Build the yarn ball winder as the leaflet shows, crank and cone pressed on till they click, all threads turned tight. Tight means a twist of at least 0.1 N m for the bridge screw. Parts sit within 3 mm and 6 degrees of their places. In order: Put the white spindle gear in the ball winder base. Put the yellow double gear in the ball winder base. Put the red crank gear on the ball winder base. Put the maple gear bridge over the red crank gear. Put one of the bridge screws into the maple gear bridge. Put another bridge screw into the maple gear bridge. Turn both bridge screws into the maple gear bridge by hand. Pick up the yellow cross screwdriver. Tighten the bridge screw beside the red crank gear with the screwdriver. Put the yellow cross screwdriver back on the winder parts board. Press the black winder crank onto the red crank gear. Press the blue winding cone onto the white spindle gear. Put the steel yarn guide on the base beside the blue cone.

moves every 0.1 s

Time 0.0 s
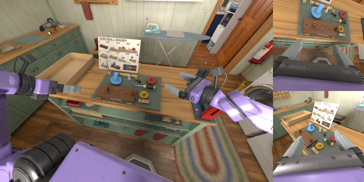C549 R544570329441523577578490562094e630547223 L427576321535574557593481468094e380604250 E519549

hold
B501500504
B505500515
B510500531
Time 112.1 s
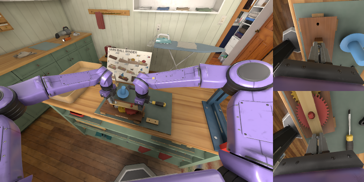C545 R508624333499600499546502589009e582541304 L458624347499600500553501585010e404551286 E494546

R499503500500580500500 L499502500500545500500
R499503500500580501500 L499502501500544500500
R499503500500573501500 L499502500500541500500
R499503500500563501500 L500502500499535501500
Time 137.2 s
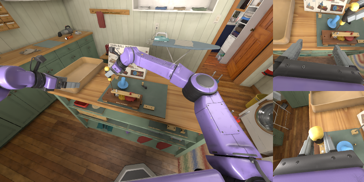C545 R455586375427565520526500596032e561558313 L411582347531567568590501457094e368565233 E494546

R500505501499518500500
R500504501499518500500
R500504501499518499500
R500504500499518499500
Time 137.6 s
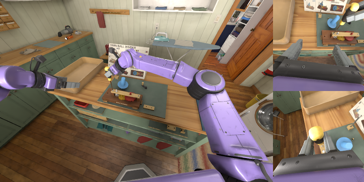C545 R455586375431565533544500590032e563553312 L411581347531567567590501457094e368565233 E494546

R500504501499518499500
R500504501499518499500e492476491
R500504501499518499500
R500504501499519499500
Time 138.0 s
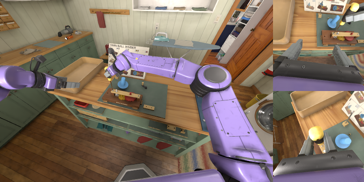C545 R455586375438565544558500581032e562547310 L411581347531567567590501457094e368565233 E494546

R500504501499519499500
R501504501499517499500
R501504501499514500500
R501504501499510500500
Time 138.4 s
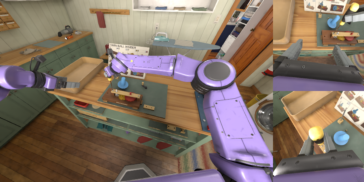C545 R455586375446565554570500571032e559541307 L412581347531567568590501457094e369565233 E494546

hold
hold
hold
hold
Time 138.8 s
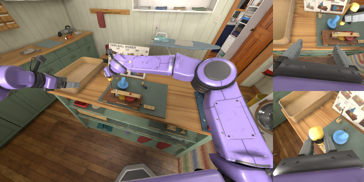C545 R455586375448565556573500568032e558540306 L411581347531567567590501457094e368565233 E494546

hold
R500503500499498499500
R500502500499495499500
R500499500499494499500
R500496500499494499500
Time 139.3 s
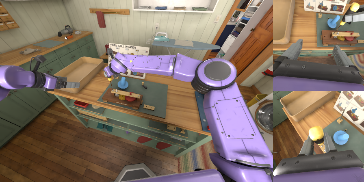C545 R455586375446565554571500571032e559541306 L412582347531567567590501457094e369565233 E494546

R500493500
R501491500
R501492499
hold
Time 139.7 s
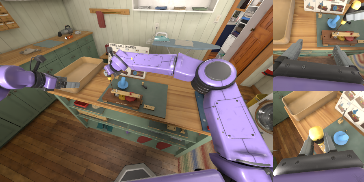C545 R455584375445566552569500573032e559541307 L411581347531567567590501457094e369565233 E494546

hold
hold
R500499500
hold
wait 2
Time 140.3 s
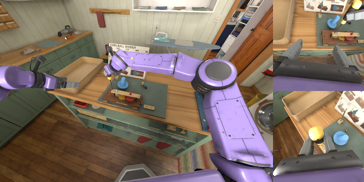C545 R455583375445566552569500573032e559541307 L412581347531567567590501457094e369565233 E494546

R501493500
R504486499499500500500
R515482497497503502500
R526483494494506503500
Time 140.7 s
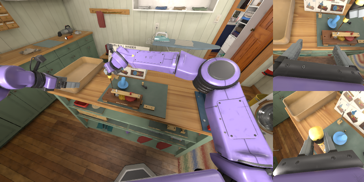C545 R457580374445566552570502572032e560540306 L412582347531567567590501457094e369565233 E494546

R536488492491511506500
R541491491488515507500
R542495491485518508500
R540498491484519509500
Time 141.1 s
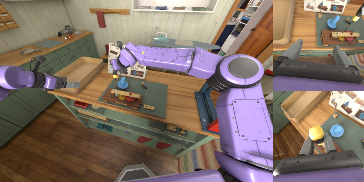C545 R468577372448568551579515560032e570537304 L411581347531567567590501457094e368565233 E494546

R537499491483519509500
R535501492483519509500
R533500492483520509500
R532501493484520509500
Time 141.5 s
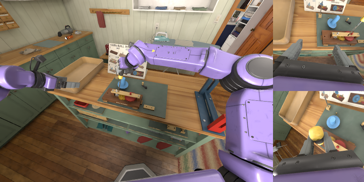C545 R479577370451572549586532539032e578536302 L412581347531567567590501457094e369565233 E494546

R531501492484520509500
R530501492484520509500
R529502492483519510500
R528502493483519510500
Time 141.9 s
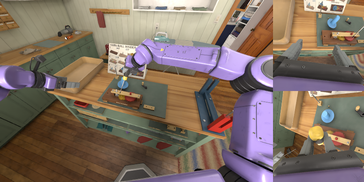C545 R488578367454575546588545515032e585536300 L412581347531567567590501457094e369565233 E494546

R528502494484519510500
R527502493484519509500
R526502493484520509500
R526502493483520509500
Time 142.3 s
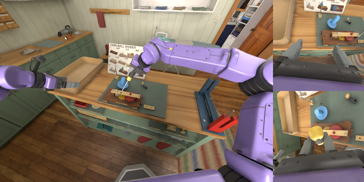C545 R496578365455578543584554490032e591536298 L411581347531567567590501457094e368565233 E494546

R526503493483520509500e517500491
R526503493483519509500
R526503493484519509500
R525503493484519509500
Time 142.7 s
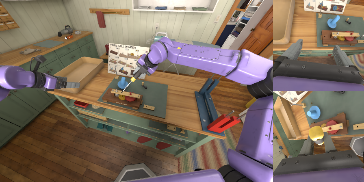C545 R504580364455581538574557464032e596537295 L412582347531567567590501457094e368565233 E494546

R525503493484519509500
R525503493484519509500
R525504493483520510500
R525504493483520510500
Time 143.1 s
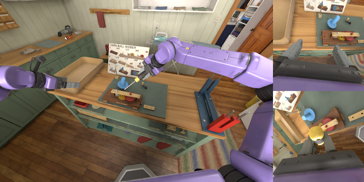C545 R511581362454583533558556441032e602539292 L412582347531567567590501457094e369565233 E494546

R525505493483520510500
R525505493484519509500
R525505493484519509500
R525505493484519509500
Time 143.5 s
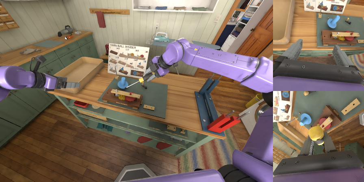C545 R518582360453583528539549422032e607541290 L411582347531567567590501457094e368565233 E494546

R526506493483519509500
R526507493483519509500
R527508493483519509500
R527508492484519509500
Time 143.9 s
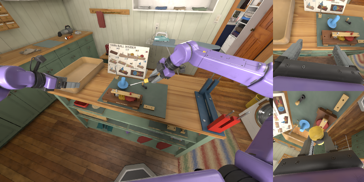C545 R526584358450583524518537409032e612545286 L412582347531567567590501457094e369565233 E494546

R528509492484520510500
R528511492484520510500
R529514492484520510500
R529517492483519509500
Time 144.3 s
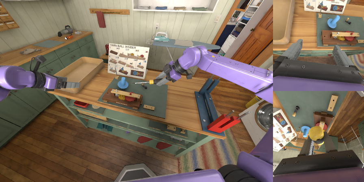C545 R535588355446582521496522403032e618549282 L412582347531567567590501457094e368565233 E494546

R528521493484519509500
R526526494484518509500
R521530495486516508500
R515532496489513507500
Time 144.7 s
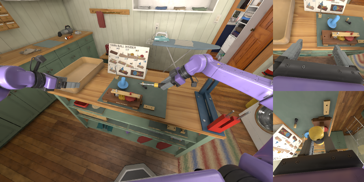C545 R542595354442580518477505403032e624555277 L411582347531567567590501457094e368565233 E494546

R509530497492509504500
R504525498
R501517499
hold
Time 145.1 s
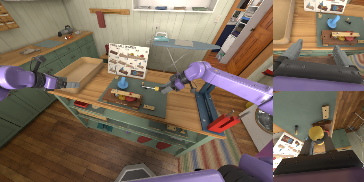C545 R544603353441579517471499404032e625558276 L411582347531567567590501457094e368565233 E494546

hold
hold
hold
hold
B504500500
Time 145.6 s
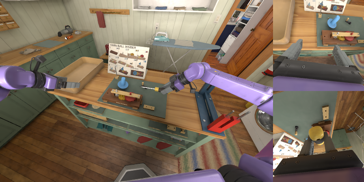C545 R544603353442579517471499404032e625558276 L412582347531567567590501457094e368565233 E494546

B517500500
B533500500
R500502504 B547500500
B553500500
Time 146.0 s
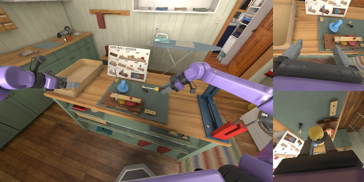C545 R544603353442579518471500404032e626558274 L411581347531567568591501458094e369565231 E494546

B552500500
B541500501
B523500501
hold
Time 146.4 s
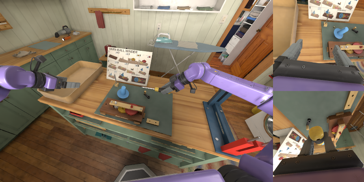C546 R544604352442579517471499404032e625558274 L412582347531568567590501457094e369565231 E494546

hold
R501497496501500501500
hold
hold
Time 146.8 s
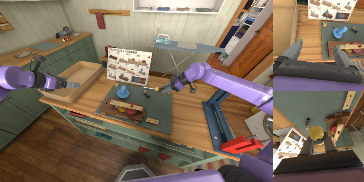C545 R544603353441579517471499404032e625558276 L411582347531567567590501457094e368565233 E494546

hold
hold
hold
hold
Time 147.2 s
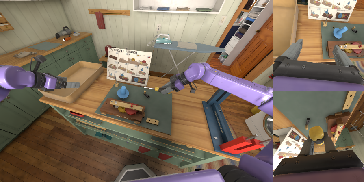C545 R544603353441579518471499404032e625559276 L411582347531567567590501457094e368565233 E494546

hold
hold
hold
R500501499
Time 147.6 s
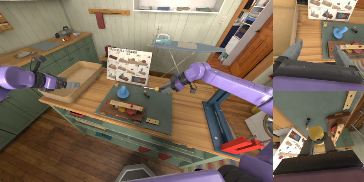C545 R544603353441579517471499404032e625559276 L412582347531567567590501457094e368565233 E494546

R500514499
R500530500
R501549500
R501561501
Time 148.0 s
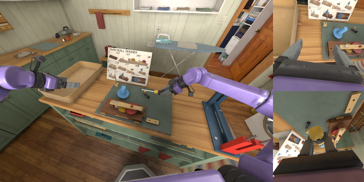C545 R544612353441579517471499404032e626560276 L412582347531567567590501457094e369565233 E494546

R501566500
R501566500
R501560500
R501552499
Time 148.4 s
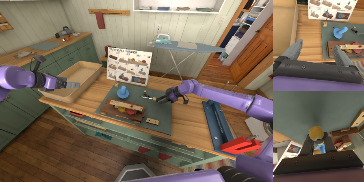C545 R544631353441579517471499404032e625564279 L411582347531567567591501457094e368565233 E494546

R500540499500500500500
R500529499
R500517500
R500509500
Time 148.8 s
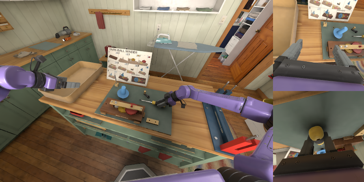C545 R544640353441579517471499404032e623567281 L411582347531567567590501457094e368565233 E494546

hold
hold
hold
hold
R500499500500500500522
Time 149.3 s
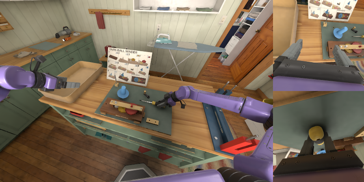C545 R544641353441579517471499404032e623567281 L411582347531567567590501457094e368565233 E494546

hold
hold
hold
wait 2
R500490500
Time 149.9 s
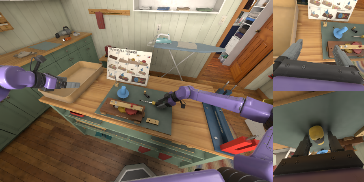C545 R544641353441579517471499404054e623567281 L412582347531567567590501457094e368565233 E494546

R500481500501499499500
R500477500504494497500
R500479500508489495500
R500483501512484493500
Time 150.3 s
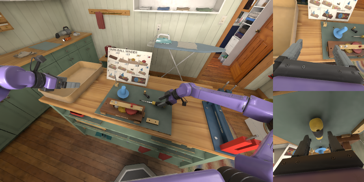C545 R544635353442580517477504403054e624565280 L412582347531567567590501457094e368565233 E494546

R499485502514481492500
R499487502514480491500
R498488503515479491491
R497490503515479491500
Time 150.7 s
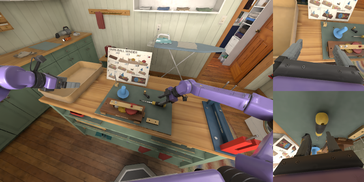C545 R544631354446582518498520402045e623563281 L412582347531567567590501457094e368565233 E494546

R497491504515479491500
R497492504515479491500
R496493505515479491500
R496494505515479491500
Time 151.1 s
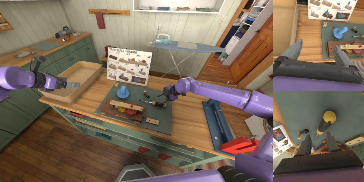C545 R543628355450584519521534408045e622561282 L412582347531567567590501457094e368565233 E494546

R496494505515480491500
R496495506515480491500
R495495506515480491500
R495495506515479491500
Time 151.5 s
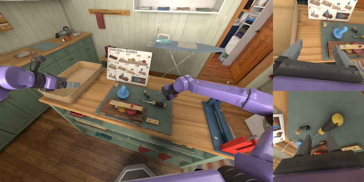C545 R541627357453585522543544421045e621560283 L412582347531567567590501457094e368565233 E494546

R495496506515479491500
R495496506515479491500
R495497506515479491500
R495497507515479491500
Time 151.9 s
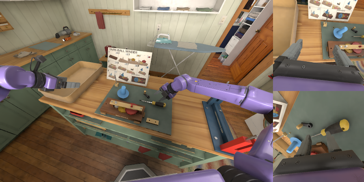C545 R540626359456586526563550440045e620558285 L412582347531567567590501457094e368565233 E494546

R495497507515479491500
R495497507515479491500
R495497507515480492500
R494498506515480492500
